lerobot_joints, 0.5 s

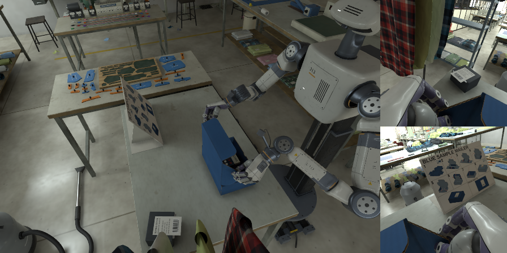R joints 17 23 -27 123 -5 -82 99, 569 -156 1001, 55 45 -70, 64 -77 0, 0, tips 15 39 124, 21 52 126, 4 52 125, -13 51 122, -28 50 110. L joints 30 39 -46 124 2 -83 120, 568 162 1000, 55 -45 -71, -64 -77 -1, 0, tips 15 -40 124, 20 -53 126, 5 -53 125, -13 -51 122, -28 -49 109. Torso joints 760. Base. Camera 874 604 1799, -19 -68 -71, -95 30 -4
{"right_j1.pos": 17.0, "right_j2.pos": 23.4, "right_j3.pos": -27.2, "right_j4.pos": 123.3, "right_j5.pos": -5.3, "right_j6.pos": -82.3, "right_j7.pos": 98.9, "right_grip.pos": 0, "right_thumb_x.pos": 15.1, "right_thumb_y.pos": 39.0, "right_thumb_z.pos": 124.5, "right_index_x.pos": 21.2, "right_index_y.pos": 52.4, "right_index_z.pos": 125.5, "right_middle_x.pos": 3.9, "right_middle_y.pos": 52.3, "right_middle_z.pos": 125.5, "right_ring_x.pos": -12.9, "right_ring_y.pos": 50.6, "right_ring_z.pos": 122.2, "right_little_x.pos": -27.6, "right_little_y.pos": 49.6, "right_little_z.pos": 109.6, "left_j1.pos": 29.8, "left_j2.pos": 39.5, "left_j3.pos": -45.6, "left_j4.pos": 123.5, "left_j5.pos": 1.6, "left_j6.pos": -82.9, "left_j7.pos": 119.5, "left_grip.pos": 0, "left_thumb_x.pos": 14.5, "left_thumb_y.pos": -39.6, "left_thumb_z.pos": 124.5, "left_index_x.pos": 20.1, "left_index_y.pos": -52.6, "left_index_z.pos": 125.7, "left_middle_x.pos": 4.5, "left_middle_y.pos": -53.3, "left_middle_z.pos": 125.2, "left_ring_x.pos": -13.4, "left_ring_y.pos": -51.4, "left_ring_z.pos": 121.7, "left_little_x.pos": -27.8, "left_little_y.pos": -49.1, "left_little_z.pos": 109.0, "t1.pos": 760.2, "forward.pos": 0.0, "left.pos": 0.0, "turn_left.pos": 0.0}

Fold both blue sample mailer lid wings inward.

{"right_j1.pos": 10.9, "right_j2.pos": 16.6, "right_j3.pos": -40.7, "right_j4.pos": 124.1, "right_j5.pos": -34.3, "right_j6.pos": -85.4, "right_j7.pos": 113.6, "right_grip.pos": 0, "right_thumb_x.pos": 15.5, "right_thumb_y.pos": 52.9, "right_thumb_z.pos": 119.4, "right_index_x.pos": 20.3, "right_index_y.pos": 44.4, "right_index_z.pos": 122.3, "right_middle_x.pos": 4.1, "right_middle_y.pos": 49.2, "right_middle_z.pos": 124.1, "right_ring_x.pos": -11.9, "right_ring_y.pos": 46.8, "right_ring_z.pos": 120.1, "right_little_x.pos": -27.7, "right_little_y.pos": 49.5, "right_little_z.pos": 109.6, "left_j1.pos": 26.0, "left_j2.pos": 29.9, "left_j3.pos": -57.7, "left_j4.pos": 124.8, "left_j5.pos": -24.6, "left_j6.pos": -95.4, "left_j7.pos": 131.1, "left_grip.pos": 0, "left_thumb_x.pos": 17.0, "left_thumb_y.pos": -54.3, "left_thumb_z.pos": 118.3, "left_index_x.pos": 20.1, "left_index_y.pos": -43.1, "left_index_z.pos": 122.1, "left_middle_x.pos": 4.6, "left_middle_y.pos": -48.6, "left_middle_z.pos": 123.9, "left_ring_x.pos": -11.8, "left_ring_y.pos": -48.0, "left_ring_z.pos": 120.8, "left_little_x.pos": -27.9, "left_little_y.pos": -49.7, "left_little_z.pos": 109.0, "t1.pos": 759.6, "forward.pos": 0.0, "left.pos": 0.0, "turn_left.pos": 0.0}
